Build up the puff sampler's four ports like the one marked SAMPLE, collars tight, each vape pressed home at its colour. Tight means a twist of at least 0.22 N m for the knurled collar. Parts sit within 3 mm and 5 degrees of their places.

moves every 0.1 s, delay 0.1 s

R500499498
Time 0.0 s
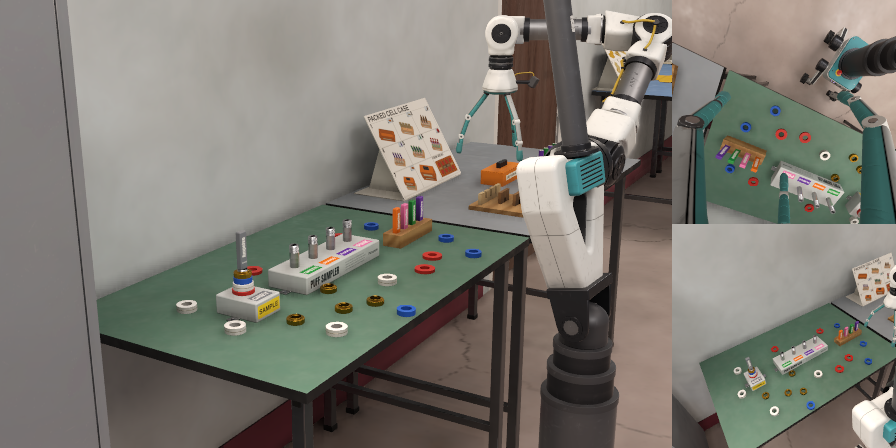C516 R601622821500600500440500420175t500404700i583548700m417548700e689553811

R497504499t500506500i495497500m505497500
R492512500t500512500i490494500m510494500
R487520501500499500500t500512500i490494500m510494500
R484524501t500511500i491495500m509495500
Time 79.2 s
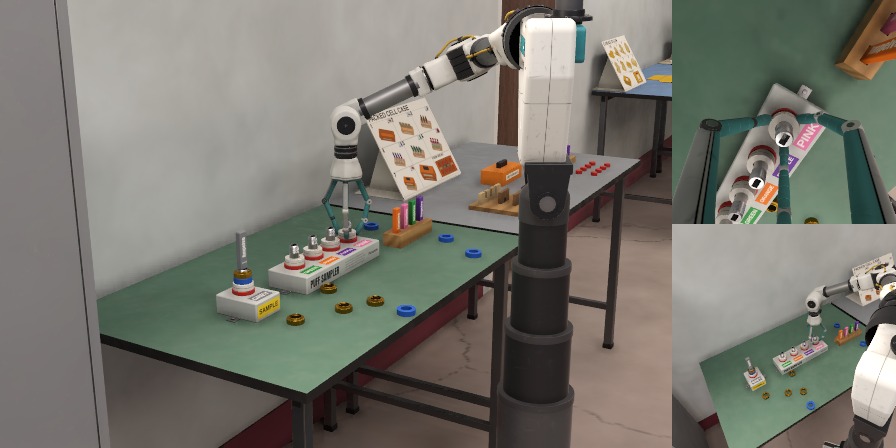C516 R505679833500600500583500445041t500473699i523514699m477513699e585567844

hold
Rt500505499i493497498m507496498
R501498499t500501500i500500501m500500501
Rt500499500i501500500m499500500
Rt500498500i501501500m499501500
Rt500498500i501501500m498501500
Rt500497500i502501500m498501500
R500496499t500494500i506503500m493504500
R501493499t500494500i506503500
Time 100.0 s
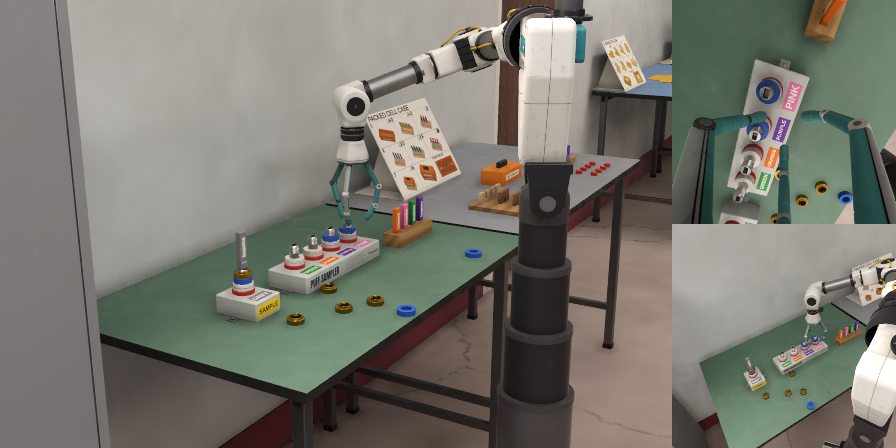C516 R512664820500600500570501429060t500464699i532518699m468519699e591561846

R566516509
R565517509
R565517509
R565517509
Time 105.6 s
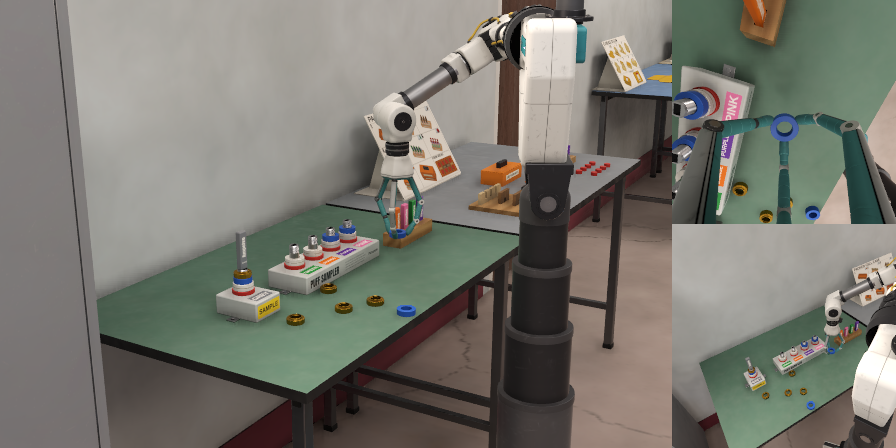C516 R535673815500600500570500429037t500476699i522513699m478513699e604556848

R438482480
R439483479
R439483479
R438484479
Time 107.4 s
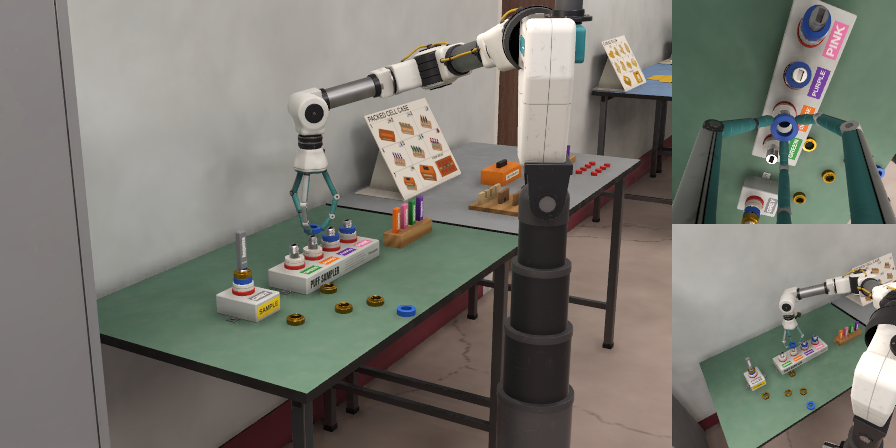C516 R483664799500600501570501429037t500476699i522513699m478513699e563571834

hold
hold
R501502499
R501506500
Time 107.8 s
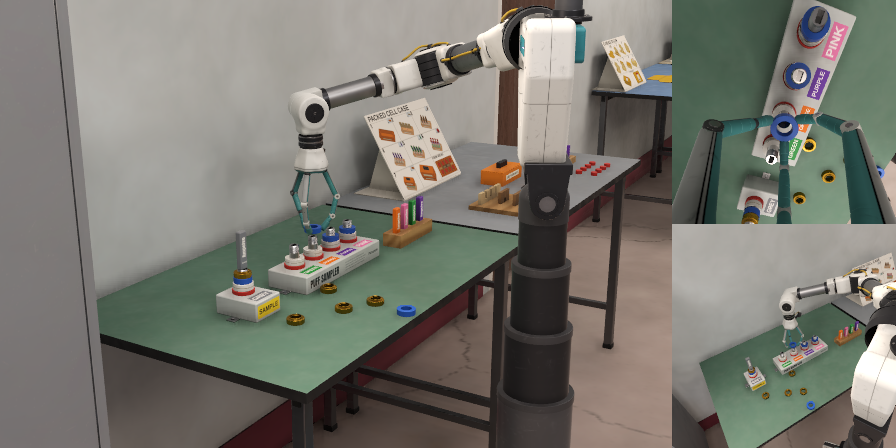C516 R484664799500600501570501429037t500476699i522513699m479513699e563571835

R501510500
R500513500
R500516499e497504497
R501518499
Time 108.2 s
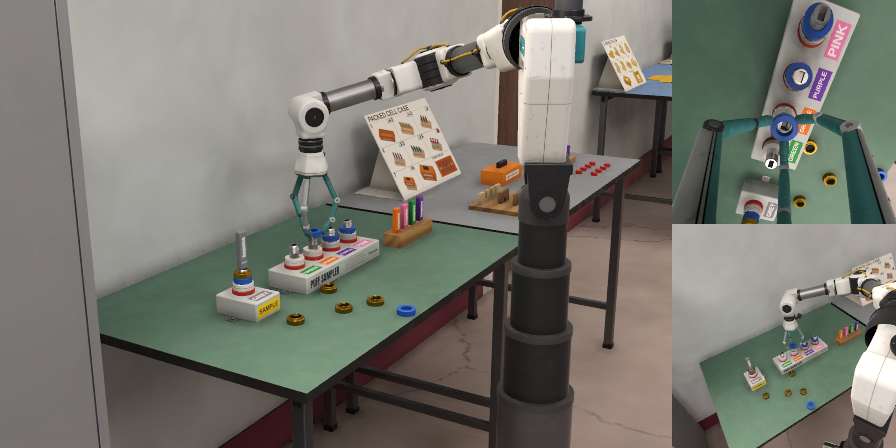C516 R483667800500600500570501429037t500476699i522513699m479513699e563572834

R501518499500500500500
R502516499
R501511499
R501505499
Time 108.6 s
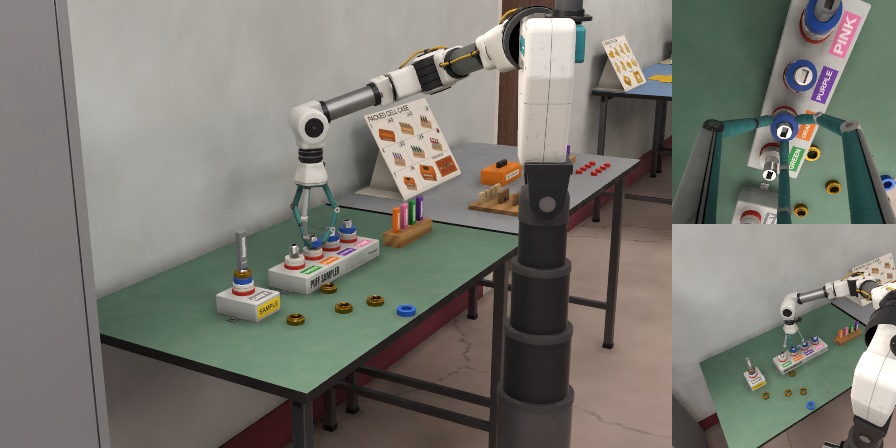C516 R484674800500600500570500429037t500476699i522513699m478513699e562574833

Ri486492496m513492496
hold
hold
R501499499t500505499i493496498m507496498
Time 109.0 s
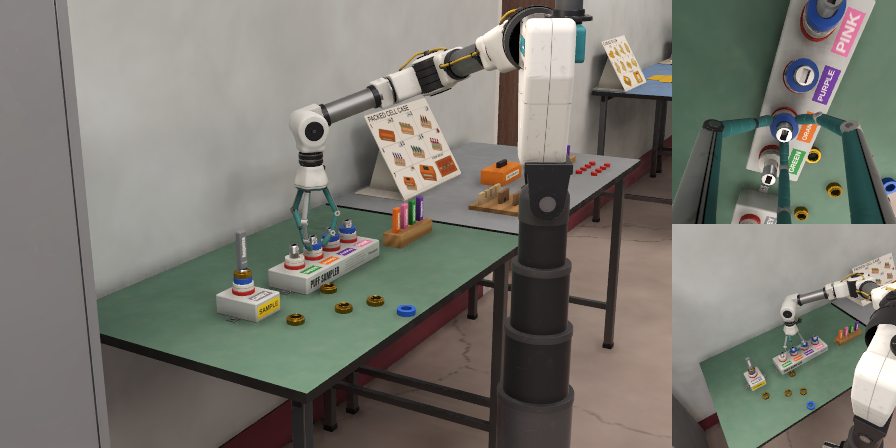C516 R483675800500600500570500429037t500476699i522513699m478513699e562575833

R501498499t500501500i500499500m501500500
Rt500499500i501500500m499501500
Rt500498500i501501500m499501500
Rt500498500i502501500m498501500
Rt500497500i502501500m498501500
R501497499t500492500i507504500m493504500
R501493499t500492500i507504500m493504500
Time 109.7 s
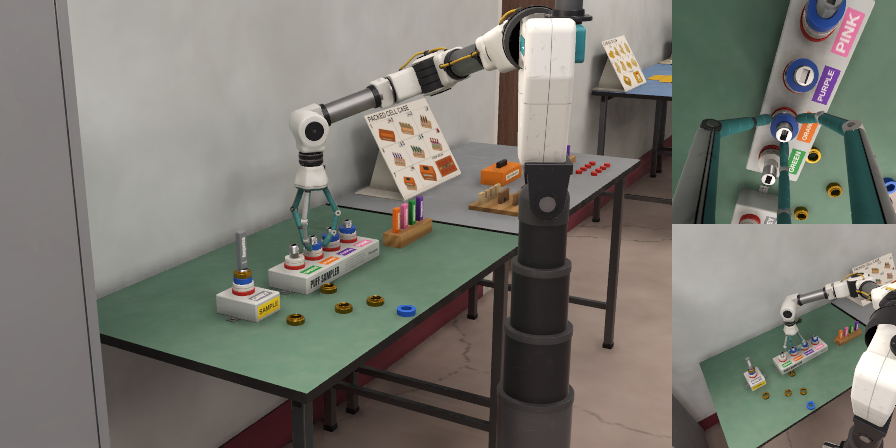C516 R484675800500600500570500429045t500471699i525515699m475515699e562574833

R501482498t500494500
R502471496
R509463487
R519462476m499500500
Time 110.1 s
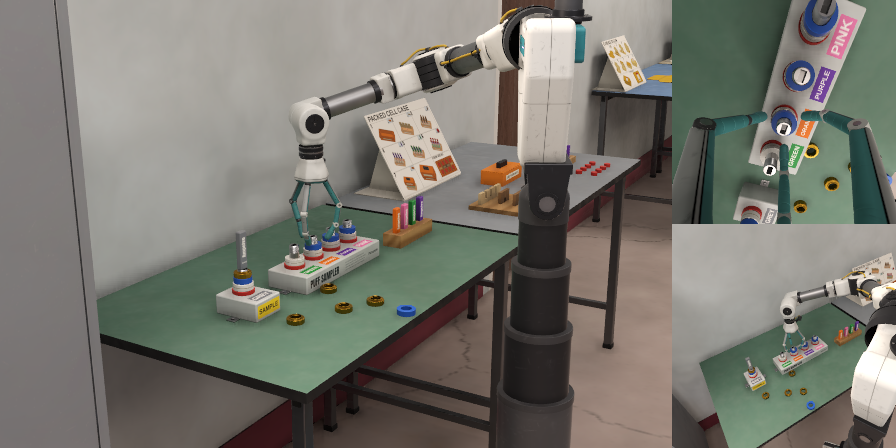C516 R484669799500600500570501429059t500464699i532518699m469518699e562573834

R529476464
R536493456
R540509452
R541514451
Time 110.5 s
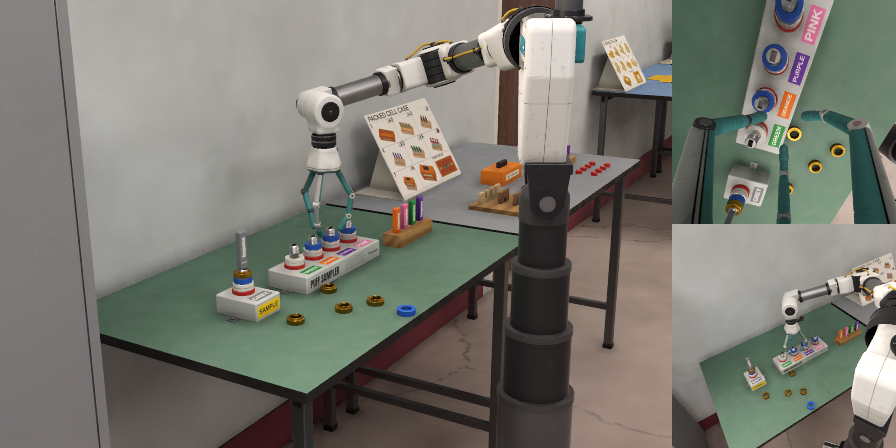C516 R493662788499600501570501429060t500464699i532518699m468518699e565570836

R540516450
R541517449
R541517449
R541517450e494515491
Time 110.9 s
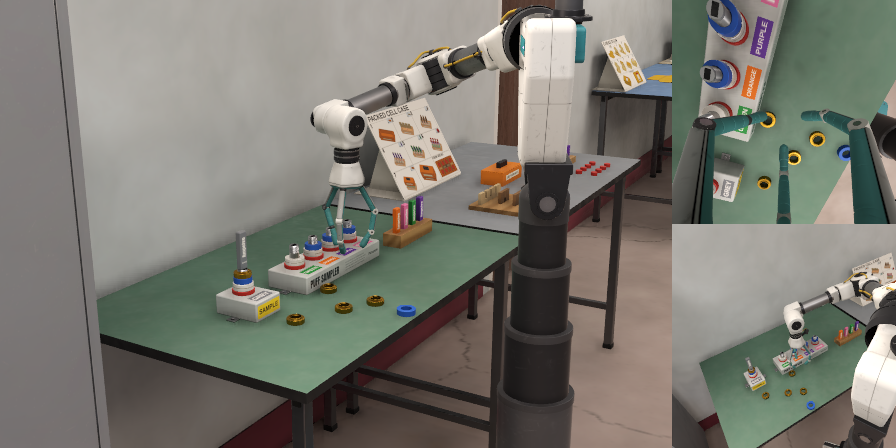C516 R506668771499600501570501429060t500464699i532518699m468518699e565574834

R541516450e492516489
R541517450e490518487
R540517450
R540517450
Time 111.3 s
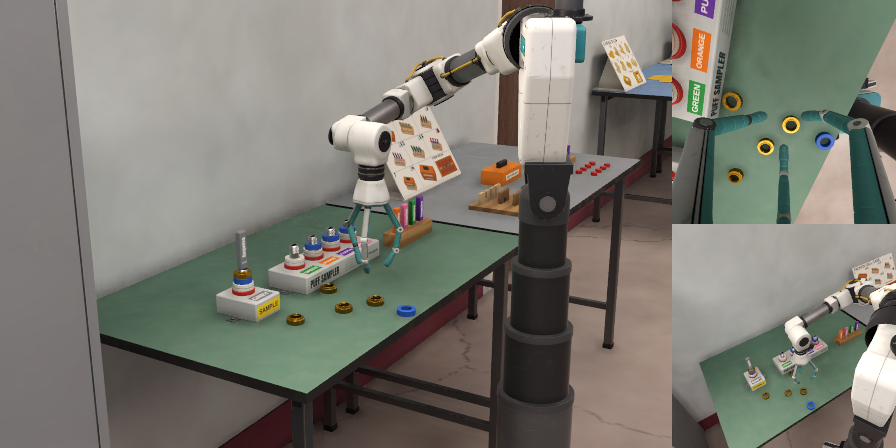C516 R520674754500600501570501429060t500464699i532518699m468518699e562580830

R540518450
R539520453
R532524462
R523525473
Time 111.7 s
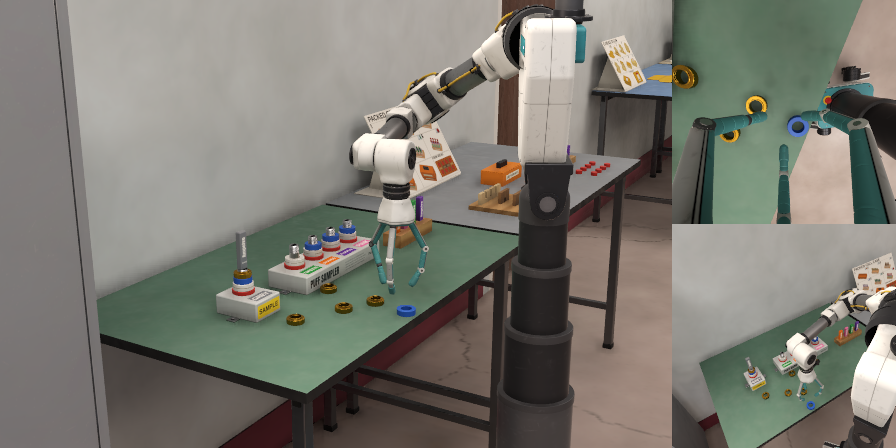C516 R533681738500600501570501429060t500464699i532518699m468518699e557590822

R513518485
hold
R502502497
hold
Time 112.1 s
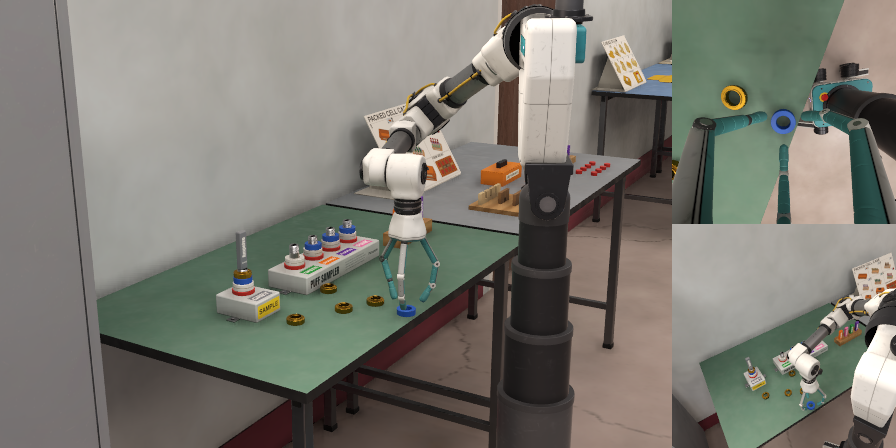C516 R537687733500600501570500429060t500464699i532518699m468518699e557596817

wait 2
R500508500t500504500i496498500m504498500
R500515500
R500516500t500504500i496498500m504498500
R500512499t500504500i496498500m504498500
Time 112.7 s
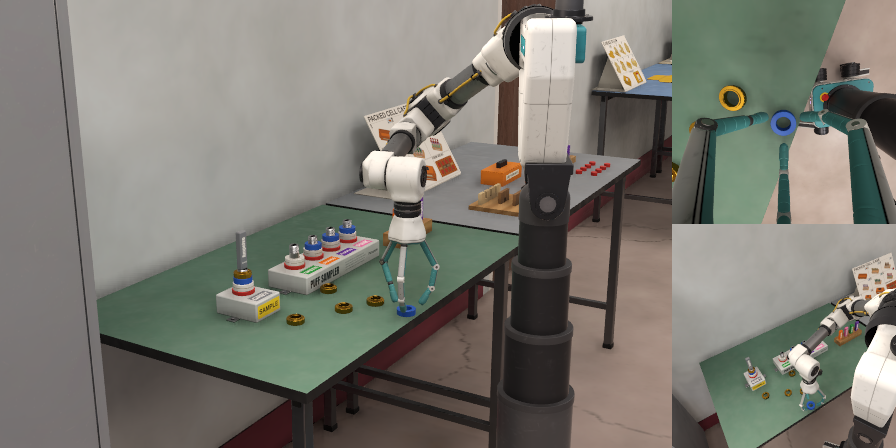C516 R537689733500600500570500429054t500467699i529517699m471517699e557597817

Rt500504500i496498500m504498500
Rt500504500i496498500m504498500
Rt500504500i496497500m504498500
Rt500504500i496497500m504498500
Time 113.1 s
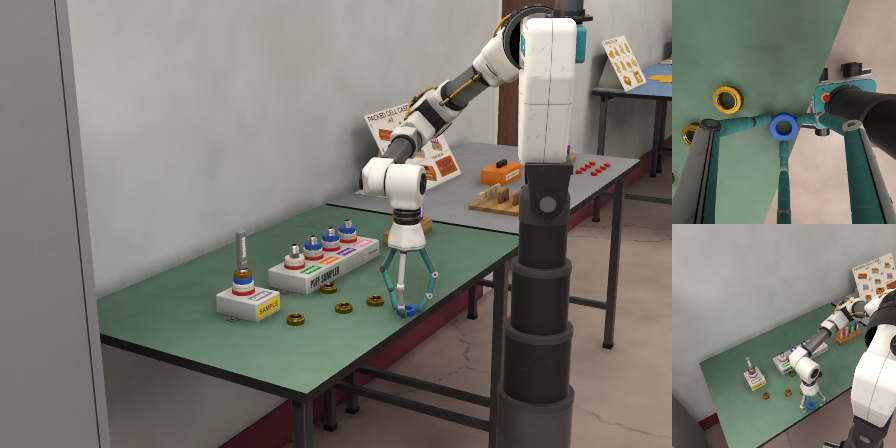C516 R537693733500600500570500429044t500472699i524514699m475514699e558598816

Rt500499500i500499500m504498500
Rt500502499i497498499m503498499
Rt500506498i491495497m507495497
Rt500512497i486493496m512493496
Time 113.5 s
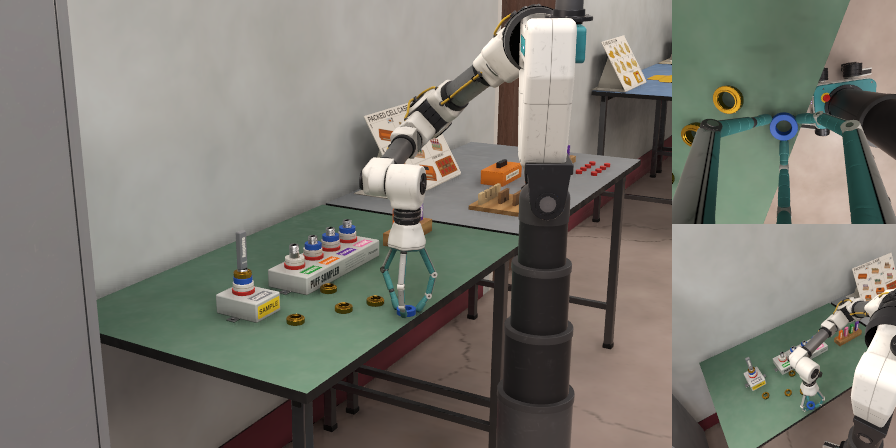C516 R537693733500600500570500429040t500473699i523513699m478513699e558598816

Ri486492496
Rm513493497
Ri487491496
Rm513493496
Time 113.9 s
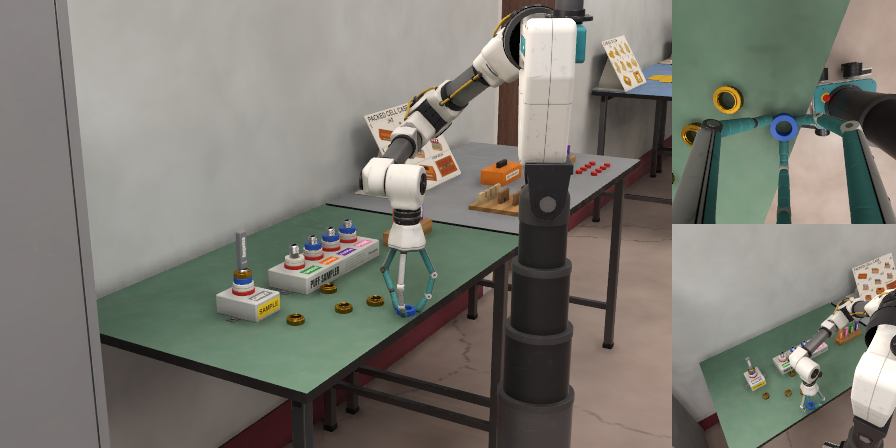C516 R537693733500600500570500429038t500474699i522513699m478512699e558598816

hold
hold
R495490504
R488480509e497483511
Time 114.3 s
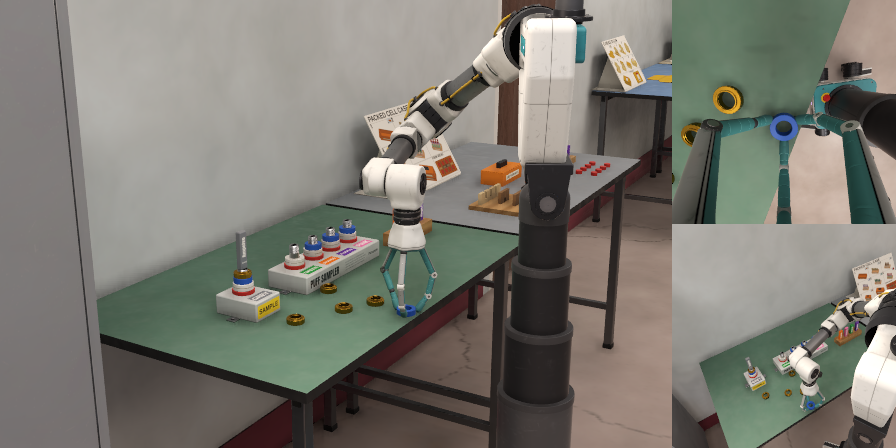C516 R537693733500600500570500429038t500474699i522513699m479512699e558598816

R476472518
R466470526
R458471531
R454473534
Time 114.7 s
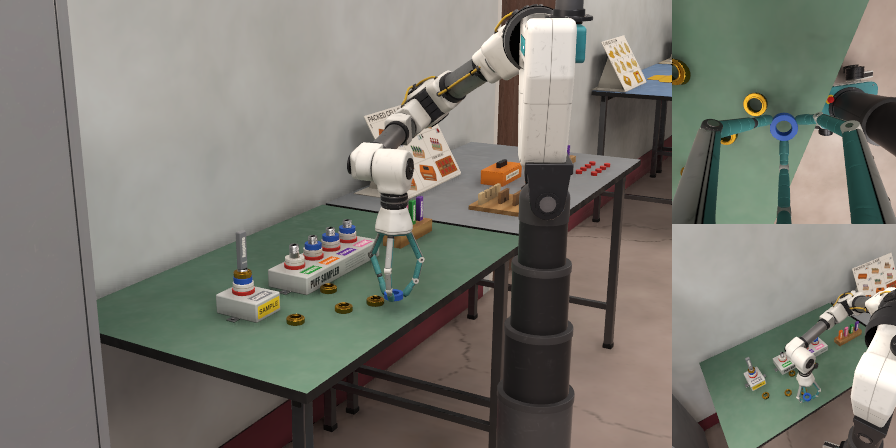C516 R528684740500600500570501429038t500474699i522513699m479512699e557592820

R453475535i487490496
R452477536
R453478536
R452478536
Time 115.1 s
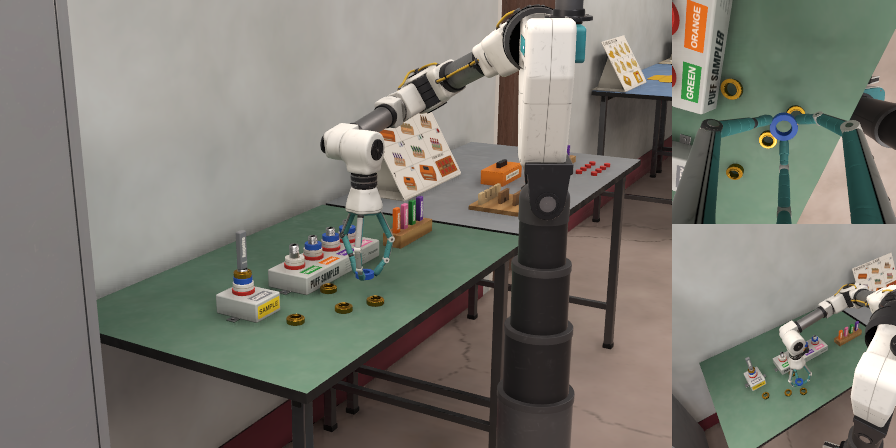C516 R512676752500600500570500429038t500474699i522513699m479512699e557584825

R452478536
R452478536e495482505
R452479536
R452480536
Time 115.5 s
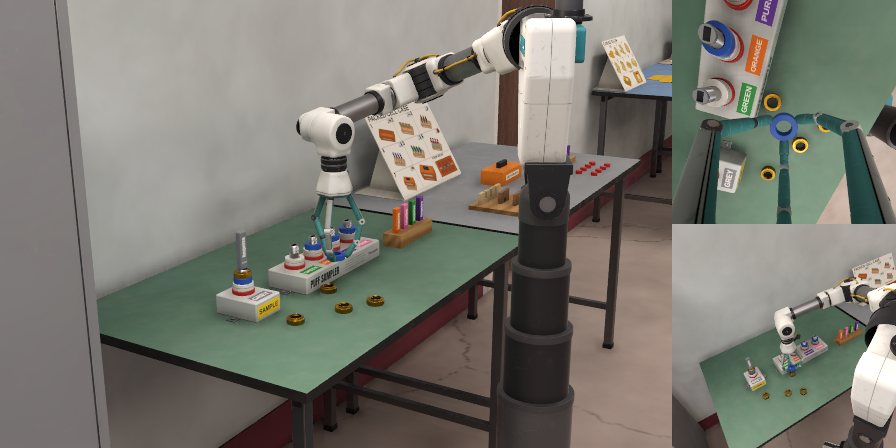C516 R496669765500600500570500429038t500474699i522513699m479512699e556578827

R452481536
R453484536
R460492531
R468499524
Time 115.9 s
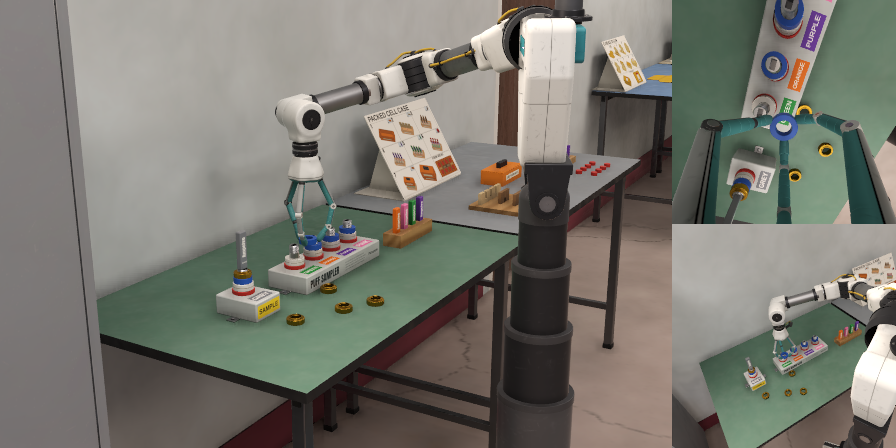C516 R479664778500600500570500429038t500474699i522513699m479512699e552574827

R481502513
hold
hold
hold
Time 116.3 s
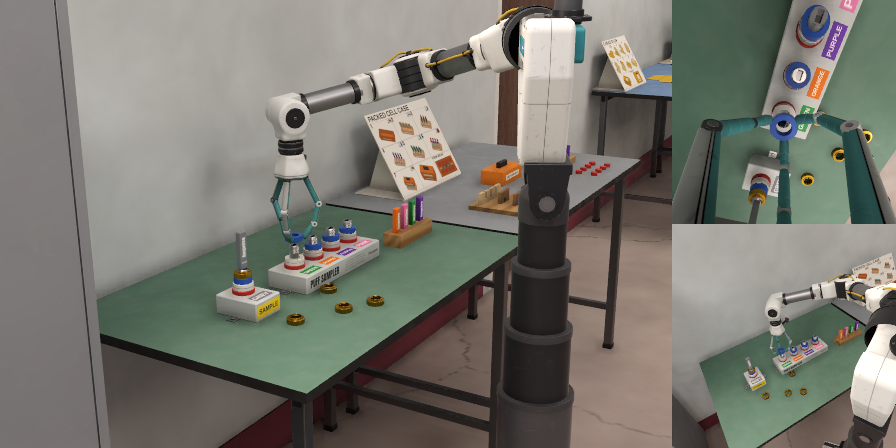C516 R473664782500600500570500429038t500474699i522513699m479512699e549574825

R501499499m511492496
hold
R501501499
R501504499
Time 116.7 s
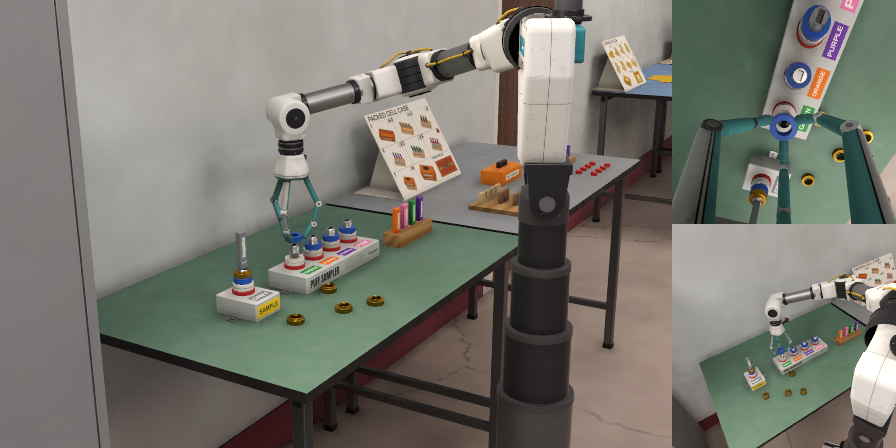C516 R473664783500600500570500429038t500474699i522513699m479512699e549574825

R501508499
R501511499
R501514499
R501517499
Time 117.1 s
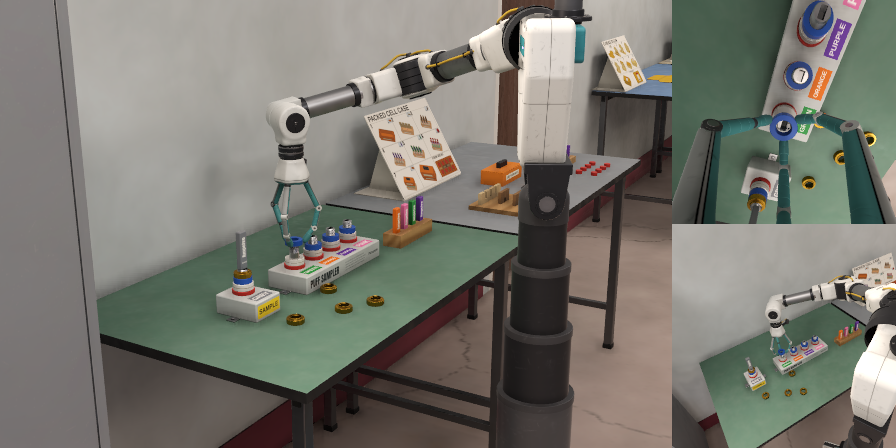C516 R473668783500600500570500429038t500474699i522513699m479512699e549575824

R501518499
R501518499
R501514499
hold
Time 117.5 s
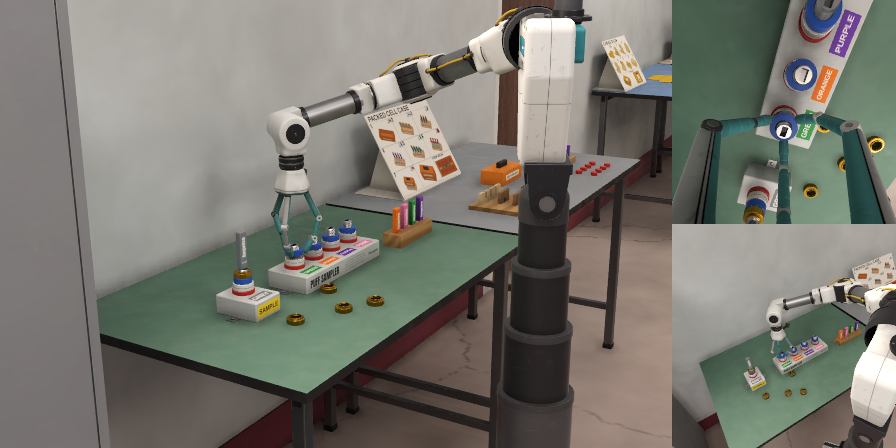C516 R473674783500600500570500429038t500474699i522513699m479512699e549578823

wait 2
Rt500508498i490493497m509495497
R501499499t500503499i497498499m503498499
Rt500499500i501500500m499500500
Rt500499500i501501500m499500500
Rt500498500i502501500m499501500
R501498499t500498500i502501500m498501500
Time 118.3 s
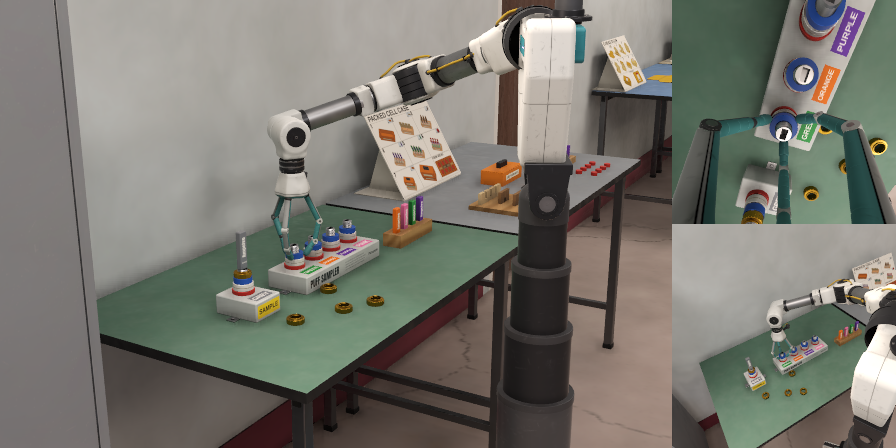C516 R473675783500600500570500429041t500472699i524514699m477513699e549579822

R501496499t500494500i505503500m494504500
R501492499i506503500m493504500
R500482498
R501472496500499500500t500498501
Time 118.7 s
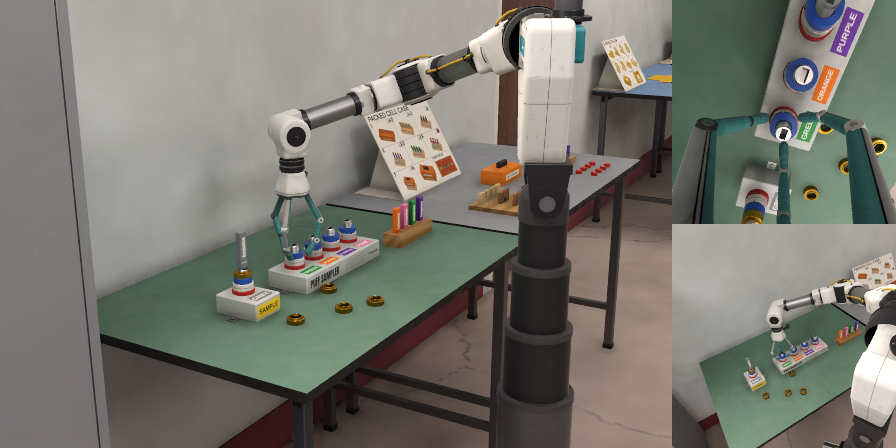C516 R473674783500600500570500429053t500467699i528516699m472516699e549578823

R501464484500495500500m499501501
R502466471500490500500
R503481455500485499500
R504500446500481499500
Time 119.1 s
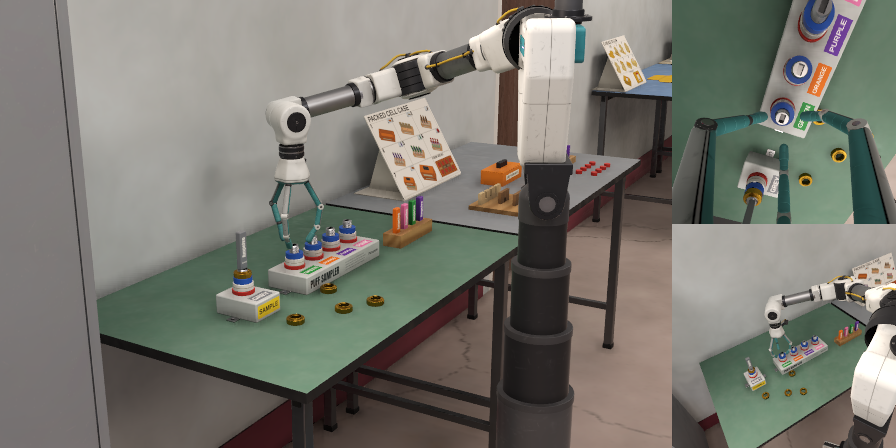C516 R473665779499600500574500432058t500465700i531517699m469518700e548575823

R504515441500479499500
R504520440500479500500
R504522440500479500500e478512470
R504522440500479500500
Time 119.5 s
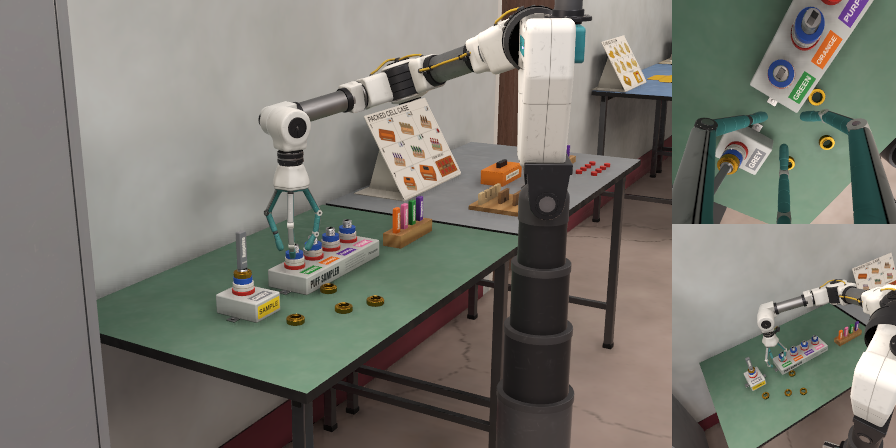C516 R474667760500600500587500451058t500465700i531517699m469518700e541578815

R504522441500478501500
R504523441500478501500
R504525441499478500500
R504526444500479500500
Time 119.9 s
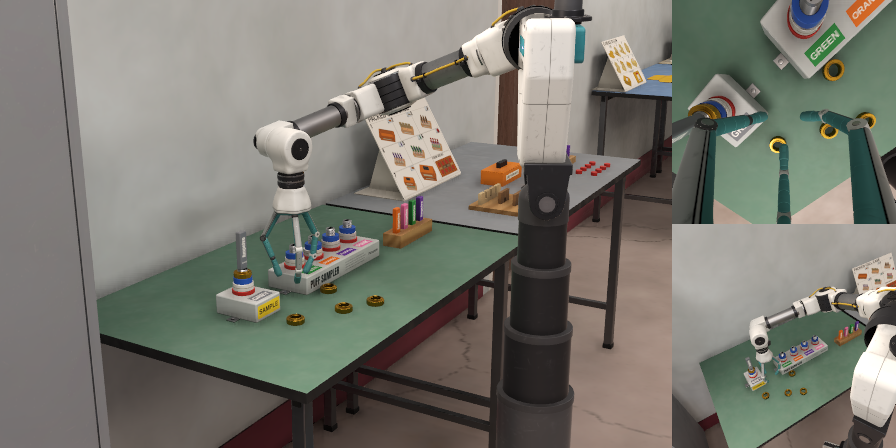C516 R475675740500600500597500474058t500465700i531517699m469518700e533582804

R503528455500482500500
R503527468500485501500
R502519482500490501500
hold
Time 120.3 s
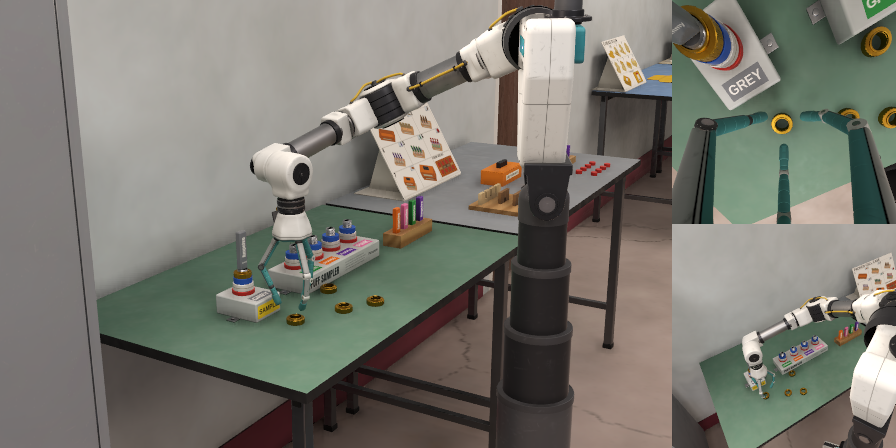C516 R475685724501600500600499497058t500465700i531517699m469518700e528587791

hold
hold
hold
R500507500t500505500i496498500m505497500
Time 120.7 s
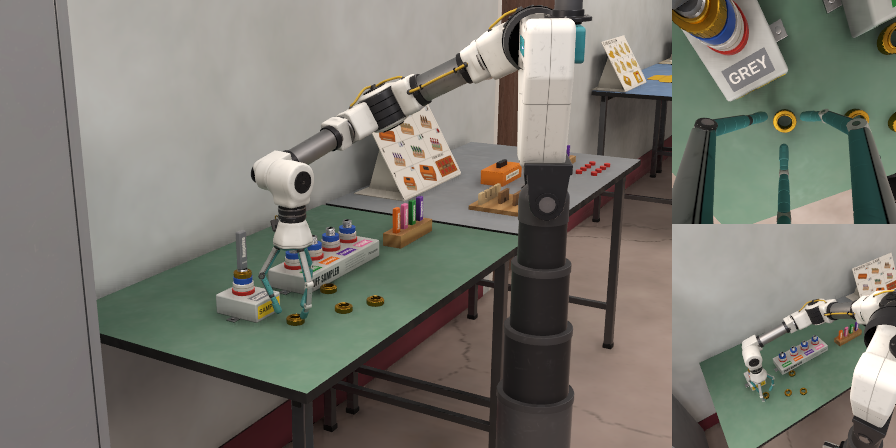C516 R475687722500600500600500501058t500465700i531517699m469518700e528588789

R500515501
R501517501t500505500m505497500
R501512500t500505500i496498501m505497500
Rt500505500i496498500m505497500
